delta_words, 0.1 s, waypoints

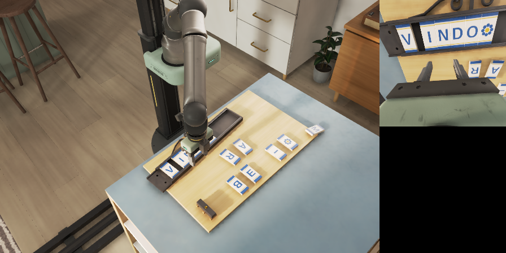R -43 1021 754, 0 100 0, 71 1 71, 53. Base. Camera 1091, -5 75 66, 100 7 0

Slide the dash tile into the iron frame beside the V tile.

R right 96 away 16 ccw 1 B500500500
